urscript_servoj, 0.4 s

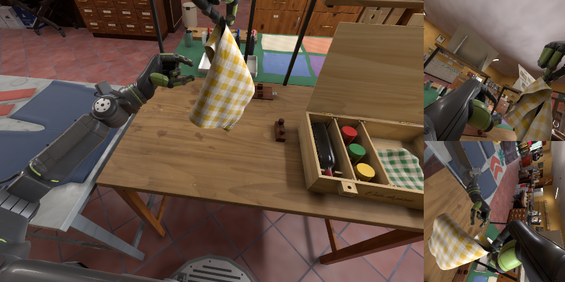R joints 126 13 -87 85 95 -71 -10, 494 53 412, 52 -25 -81, 27 96 -12, 0, tips 14 31 123, 18 43 123, 6 45 62, -10 43 56, -22 42 51. L joints 30 49 -28 108 137 -10 -14, 533 134 282, 23 -97 -7, -83 -16 -53, 12, tips 15 -27 124, 16 -66 125, 6 -44 74, -10 -40 66, -21 -39 59. Torso joints 369. Base. Head 8 50. Camera 99 13 533, 63 9 -77, 14 -99 0
servoj([2.2037, 0.2333, -1.5146, 1.4758, 1.6523, -1.2469, -0.1821]) # right
rq_move(255) # right
set_thumb([0.014, 0.031, 0.123]) # right
set_index([0.018, 0.043, 0.123]) # right
set_middle([0.006, 0.045, 0.062]) # right
set_ring([-0.010, 0.043, 0.056]) # right
set_little([-0.022, 0.042, 0.051]) # right
servoj([0.5280, 0.8512, -0.4959, 1.8909, 2.3868, -0.1825, -0.2454]) # left
rq_move(223) # left
set_thumb([0.015, -0.027, 0.124]) # left
set_index([0.016, -0.066, 0.125]) # left
set_middle([0.006, -0.044, 0.074]) # left
set_ring([-0.010, -0.040, 0.066]) # left
set_little([-0.021, -0.039, 0.059]) # left
set_torso([0.369])
set_base([0.000, 0.000, 0.0000])
set_head([0.1410, 0.8732])

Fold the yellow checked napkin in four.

servoj([2.2033, 0.2343, -1.5144, 1.4768, 1.6522, -1.2464, -0.1834]) # right
set_thumb([0.017, 0.048, 0.118]) # right
set_index([0.022, 0.028, 0.115]) # right
set_little([-0.021, 0.041, 0.051]) # right
servoj([0.5286, 0.8513, -0.4962, 1.8905, 2.3871, -0.1834, -0.2449]) # left
rq_move(222) # left
set_index([0.015, -0.065, 0.125]) # left
set_middle([0.006, -0.044, 0.073]) # left
set_ring([-0.010, -0.041, 0.066]) # left
set_little([-0.021, -0.040, 0.059]) # left
set_base([0.000, 0.000, -0.0001])
set_head([0.1421, 0.8731])
